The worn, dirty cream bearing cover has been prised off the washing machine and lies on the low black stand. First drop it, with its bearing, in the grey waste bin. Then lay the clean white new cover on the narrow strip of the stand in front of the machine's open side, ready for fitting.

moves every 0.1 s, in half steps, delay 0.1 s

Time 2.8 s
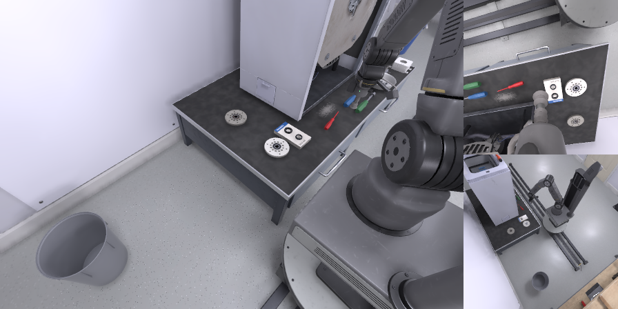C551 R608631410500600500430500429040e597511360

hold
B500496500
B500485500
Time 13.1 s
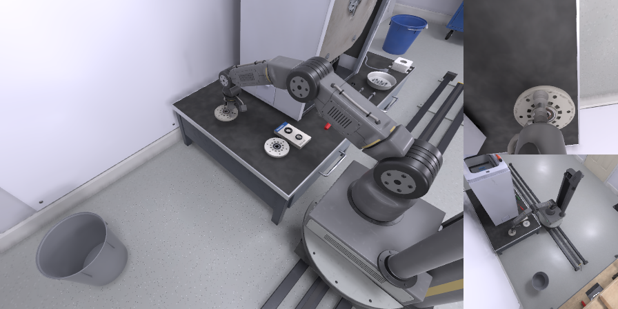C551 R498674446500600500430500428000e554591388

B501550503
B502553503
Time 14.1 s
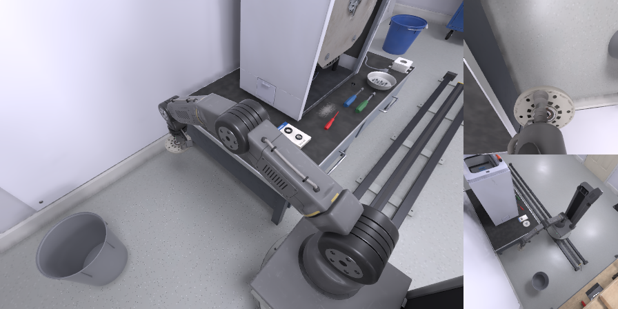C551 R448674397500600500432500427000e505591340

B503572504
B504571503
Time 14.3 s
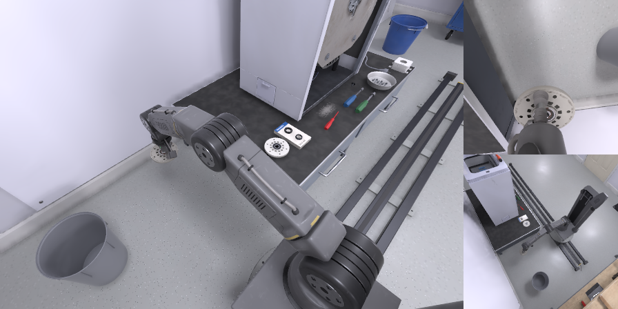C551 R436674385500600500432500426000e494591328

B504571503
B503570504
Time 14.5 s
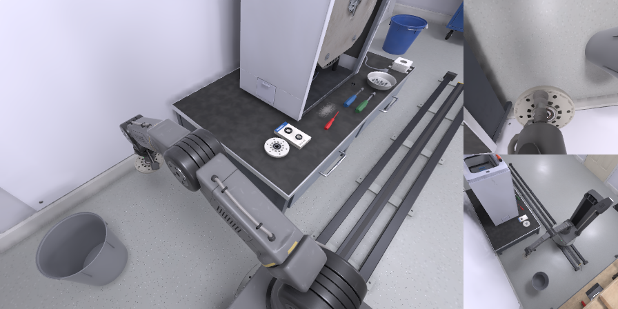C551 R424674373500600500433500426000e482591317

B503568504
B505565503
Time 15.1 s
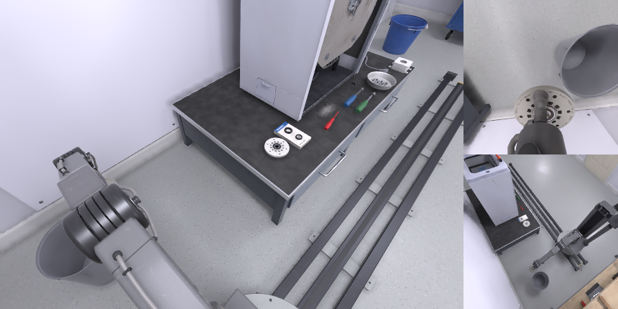C551 R390674340500600500434500425000e449591285

B504549502
B503544502
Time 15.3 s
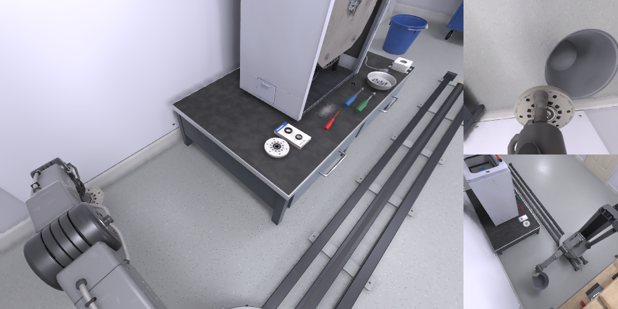C551 R381674331500600500434500425000e440591276

B503539502
B503535502
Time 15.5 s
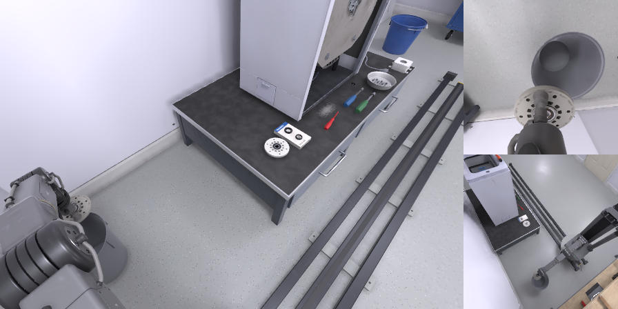C551 R374674323500600500434500425000e433591269

B502530501
B502525501
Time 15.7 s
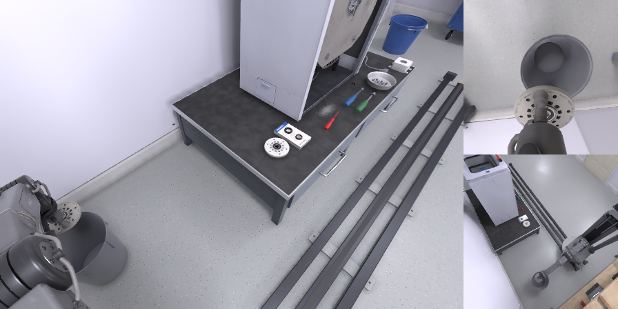C551 R367674317500600500435500424000e427591263

B502519501
B501513501
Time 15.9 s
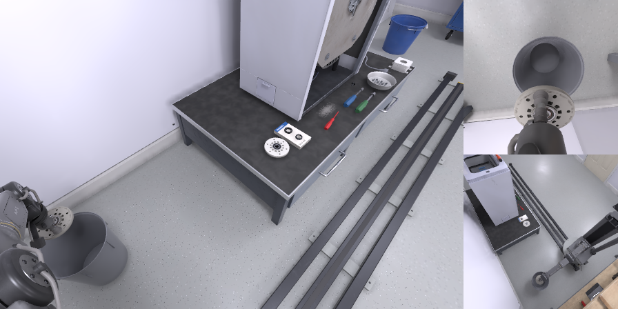C551 R363674313500600500435500424000e423591259

B500507500
hold
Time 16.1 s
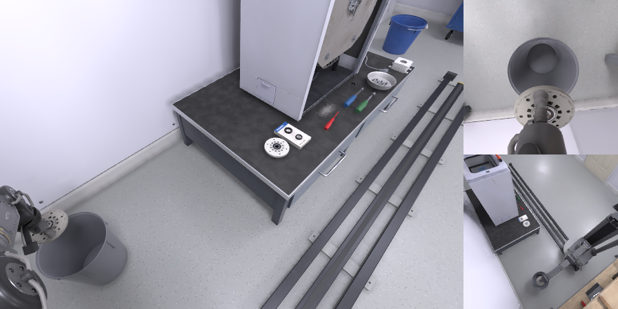C551 R361674311500600500435500424000e420591256

hold
R503522495
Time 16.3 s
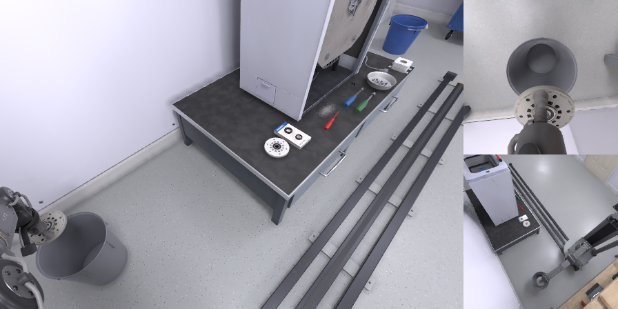C551 R360674310500600500435500424000e420591256

R506548491
R508570488
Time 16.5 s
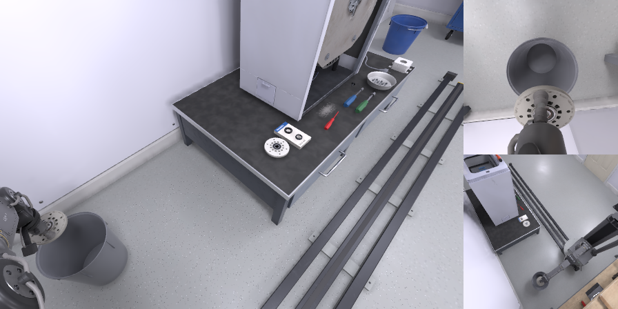C551 R361676310500600500435500424000e420592256

R506582489
R504592491
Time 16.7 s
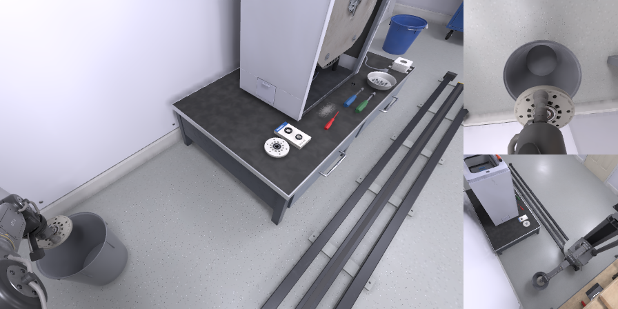C551 R362683309500600500435500424000e419594257

R505594493
R503594495
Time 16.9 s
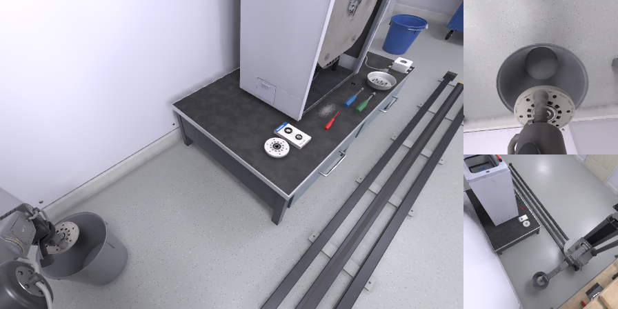C551 R362694308500600500435500424000e418600257

R500588500
R500574500
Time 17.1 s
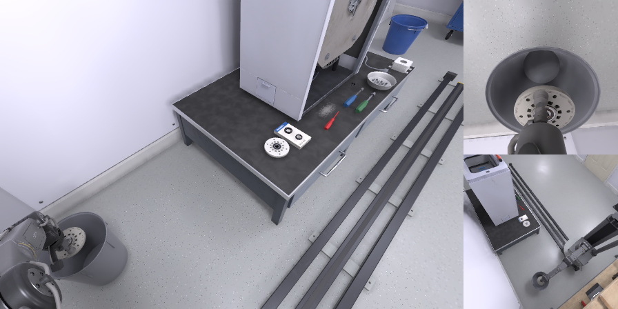C551 R363704307500600500435500424000e417608258

R500558500500500502530
R500532500
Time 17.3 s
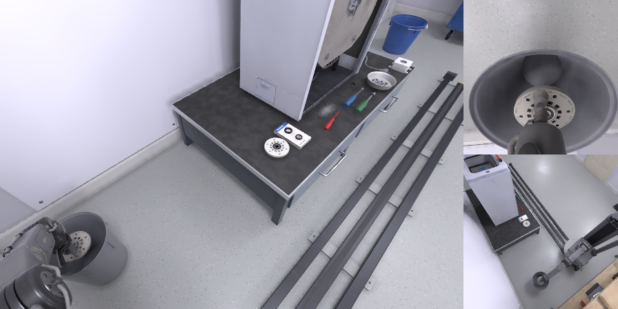C551 R363713307501600500435500424000e416615259

R500510500
hold
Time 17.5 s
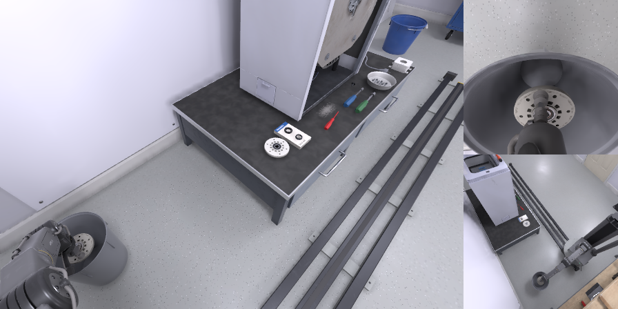C551 R363718307500600499435500424000e417619259

R500500500
hold
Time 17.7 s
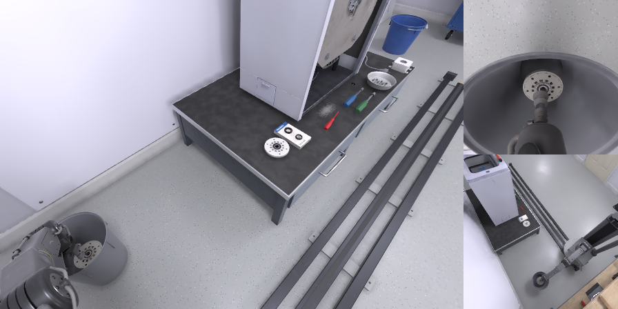C551 R363717307500600500435500424040e417619259

hold
hold
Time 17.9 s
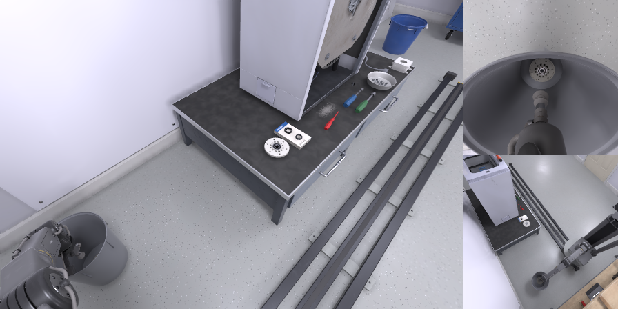C551 R363717307500600500435500424040e417619259

hold
R500472500
R500440500
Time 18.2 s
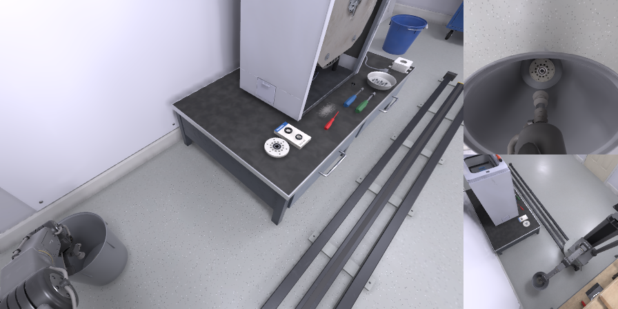C551 R363717307500600500435500424040e417619259

R500412500
R506400497
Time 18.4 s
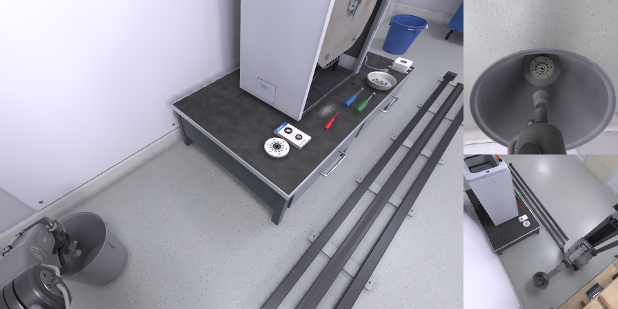C551 R363709307500600500435500424040e417613259

R521398494
R543408490
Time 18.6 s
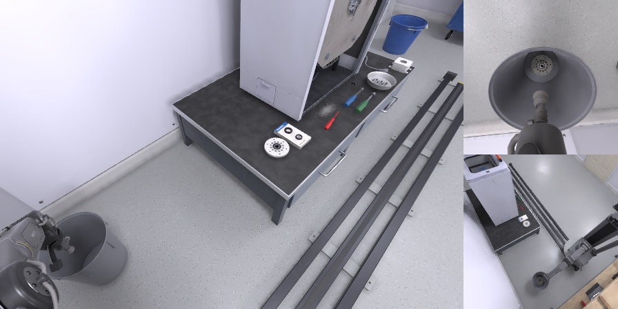C551 R364697307499600500435500424040e418603258

R568428485
R588452481
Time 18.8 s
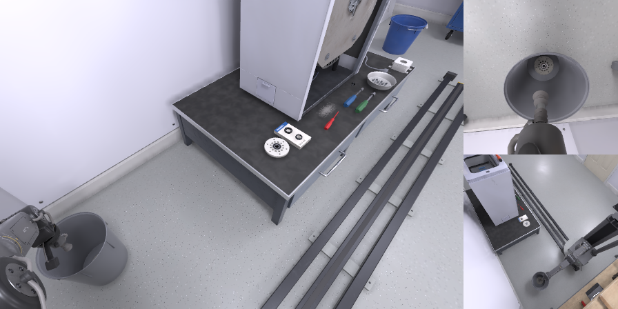C551 R369687305499600500435500424040e421591257

R599472477500500498500
R603484476
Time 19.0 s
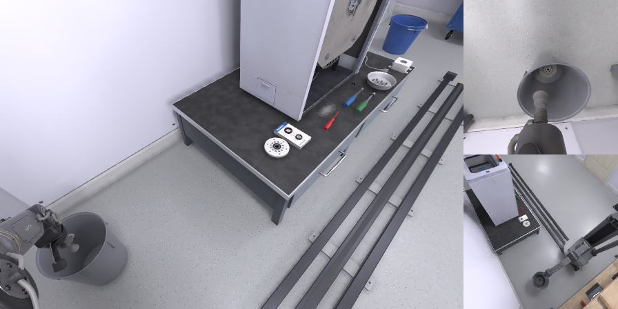C551 R383683302499600500435500424040e429576255

R605488476
R605488476
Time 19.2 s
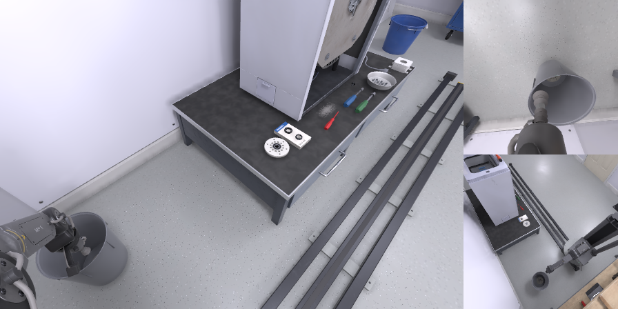C551 R391681300500600500435500424040e432572254

R605488476
R603488476
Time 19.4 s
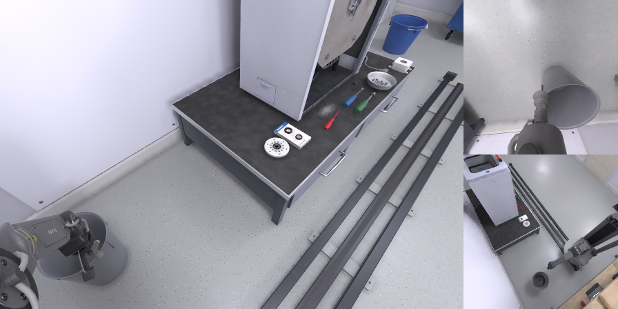C551 R403680298500600500435500424040e437566253

R603488476
R601488477
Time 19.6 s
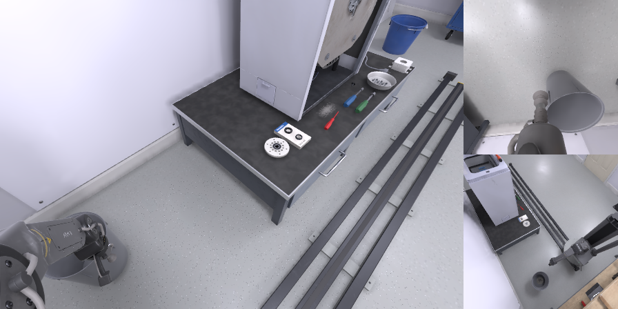C551 R415679295500600500435500424040e443561252

R588490479
R568492485
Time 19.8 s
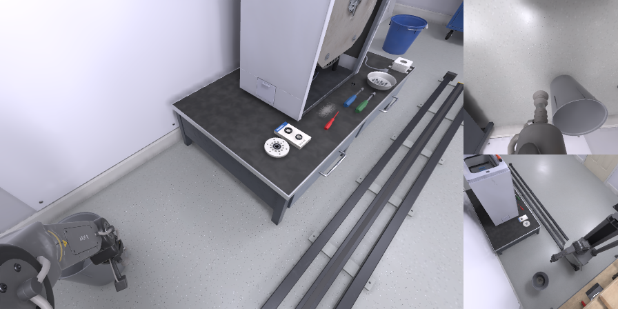C551 R426677292500600500435500424040e450556251

R537496493
hold
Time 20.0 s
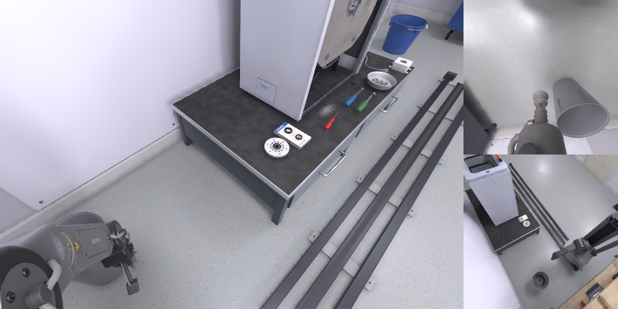C551 R432677291500600500435500424040e454554250

R500500500
hold
hold
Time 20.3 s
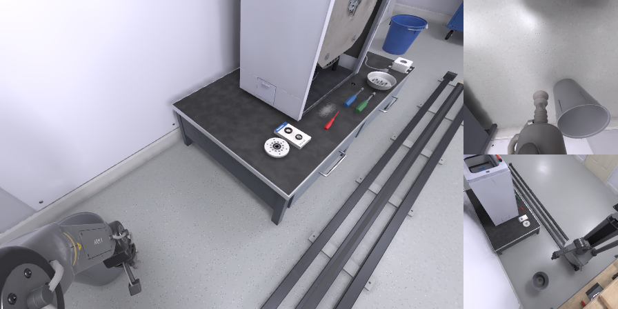C551 R433677291500600500435500424040e454553249

B500497500
B500491499
B499483499
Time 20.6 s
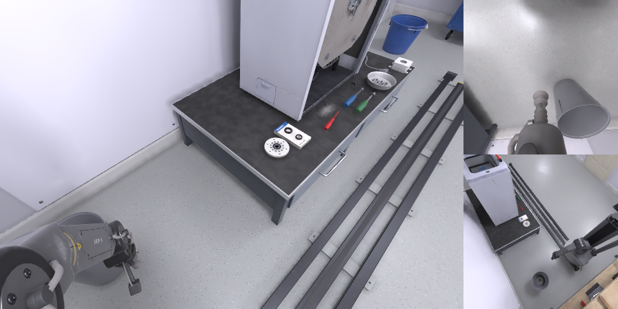C551 R433677291500600500435500424040e455553250

B498476498
B497470498
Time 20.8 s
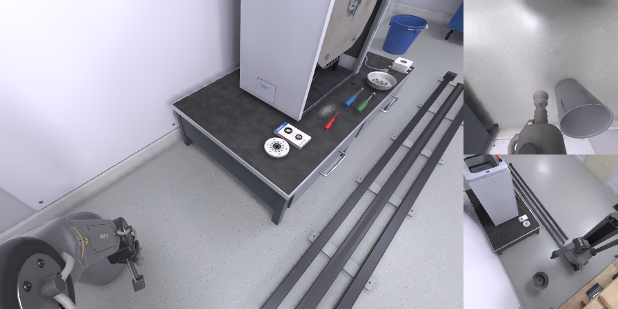C551 R435677294500600500435500424040e457553252

B497465497
B497459497
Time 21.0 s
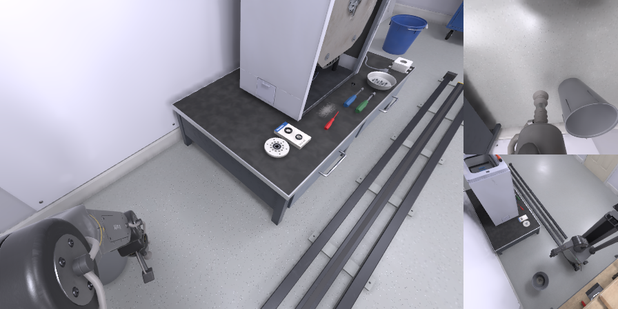C551 R440677298500600500434500425040e462553257

B496453497
B496448496
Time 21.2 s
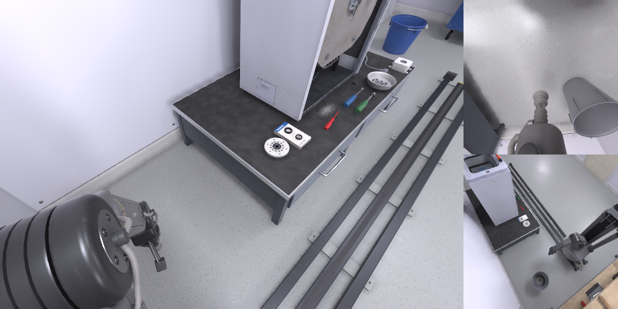C551 R447677305500600500434500425040e469553263

B497444495
B496440495
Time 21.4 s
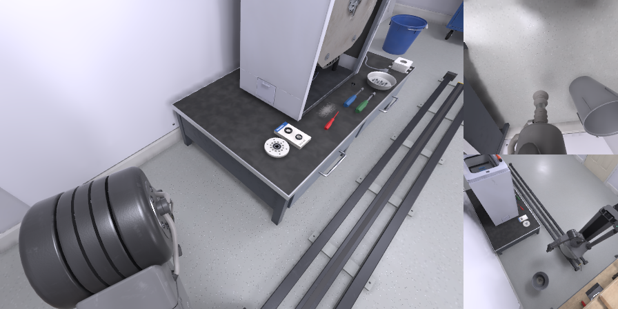C551 R456677313500600500434500425040e477553271

B495437496
B496434496
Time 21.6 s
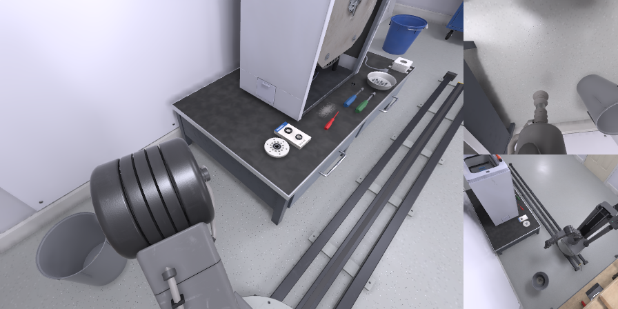C551 R466677323500600500433500426040e487553281

B497432495
B497430494
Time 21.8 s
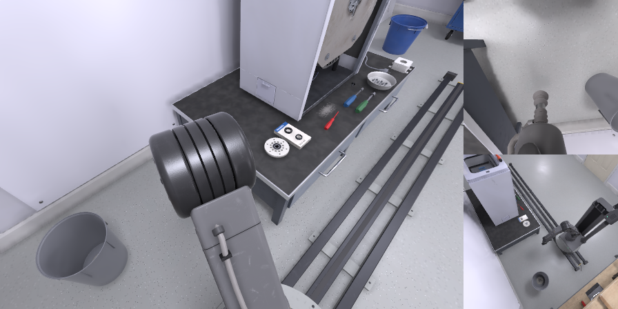C551 R477677334500600500433500426040e498553292

B496430494
B496430495
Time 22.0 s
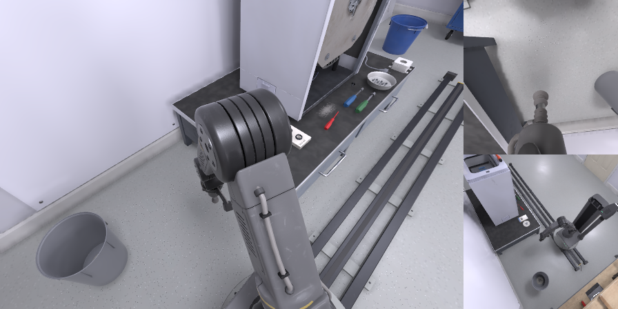C551 R489677345500600500432500427040e510553303

B498430495
B498430495
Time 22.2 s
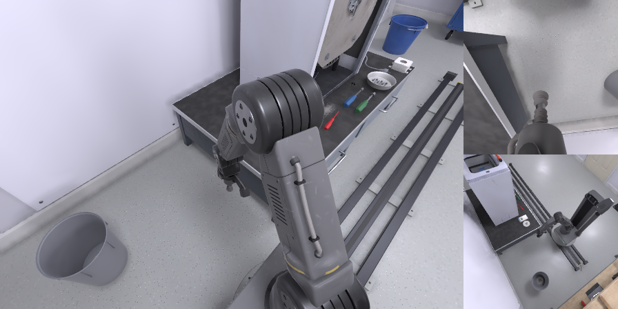C551 R501677356500600500431500427040e521553314

B497433495
B498435495
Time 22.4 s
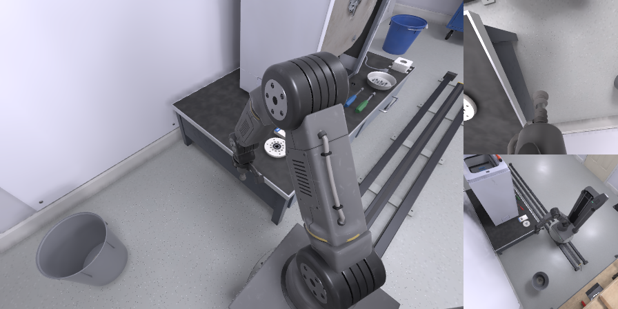C551 R513677368500600500431500428040e533553326

B499438495
B499442496
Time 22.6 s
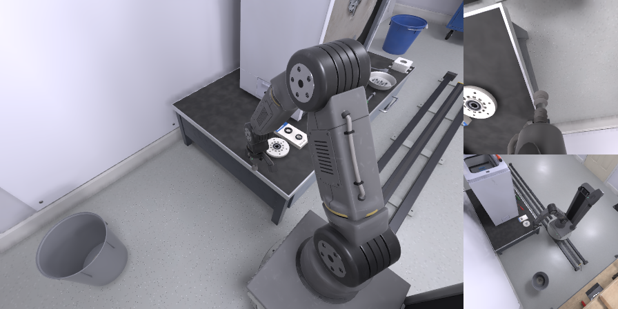C551 R525677379500600500430500428040e544553336

B499446496
B499451496
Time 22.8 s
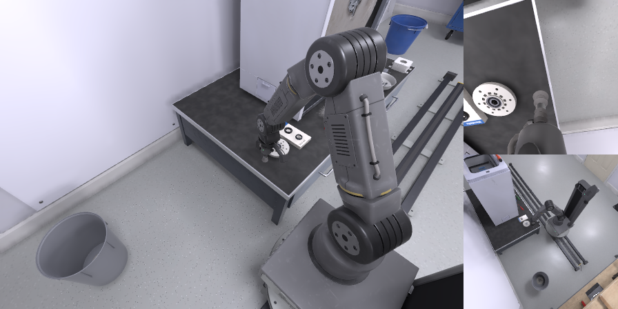C551 R535677388500600500430500429040e554553345

B500456497
B500461497
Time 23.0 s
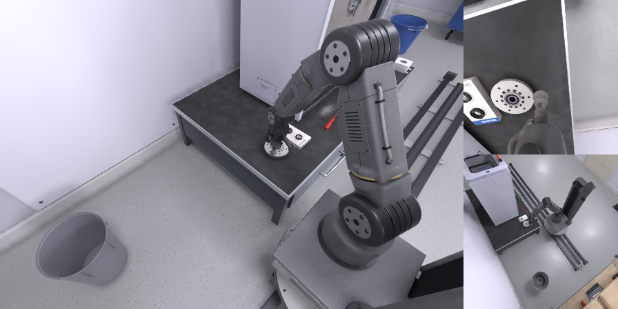C551 R543677396500600500429500429040e562553354

B499467498
B500474498
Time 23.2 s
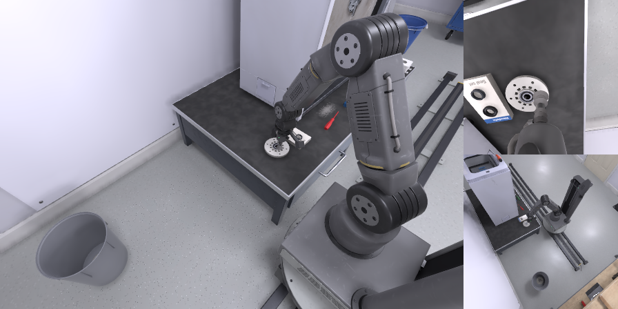C551 R550677403500600500429500430040e569553360

B501480498
B500487499
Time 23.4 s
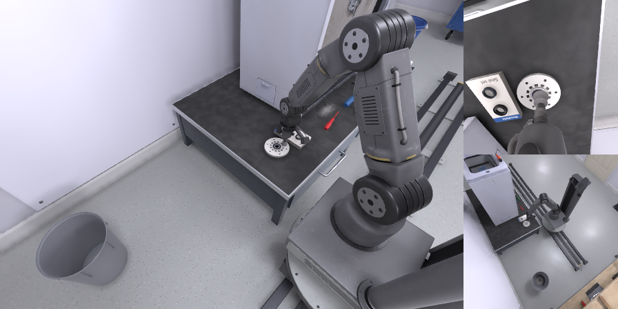C551 R555677407500600500429500430040e573553364

B499493500
hold
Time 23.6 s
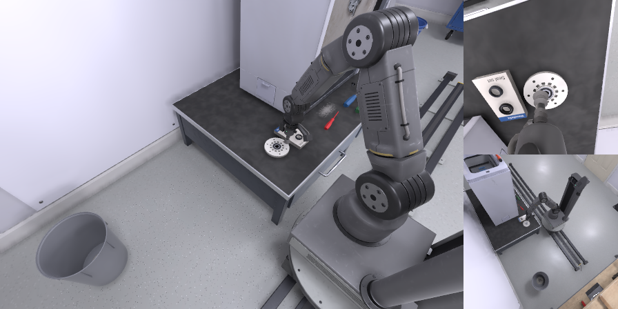C551 R557677410500600500429500430040e576553367

hold
R500504500500500500460
